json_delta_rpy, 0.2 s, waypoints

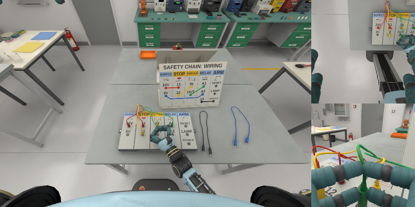R 401 -3 959, 86 50 0, 50 -86 3, 0, tips 19 -6 108, 19 6 107, -19 11 108, -19 -11 108. L 468 272 1468, 0 0 -100, 0 -100 0, 112, tips 19 66 131, 19 -66 131, -19 -66 131, -19 66 131. Base. Head 0 53. Camera 127 1 1524, 61 0 -80, 0 -100 0

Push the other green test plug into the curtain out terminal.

{"right": {"position": {"x": -3.0, "y": 0.5, "z": -13.5}, "rotation": {"roll": -1.6, "pitch": -0.8, "yaw": 0.0}, "thumb": {"thumb_x": 0.0, "thumb_y": 8.6, "thumb_z": -7.7}, "index": {"index_x": 0.0, "index_y": -12.3, "index_z": -10.8}, "middle": {"middle_x": 0.0, "middle_y": -14.4, "middle_z": -11.8}, "ring": {"ring_x": 0.0, "ring_y": 14.9, "ring_z": -12.0}}, "left": {"position": {"x": 0.0, "y": -0.1, "z": 0.0}, "rotation": {"roll": 0.1, "pitch": 0.0, "yaw": 0.0}}, "base": {"forward": -0.1, "left": 0.0, "turn_left": 0.0}}
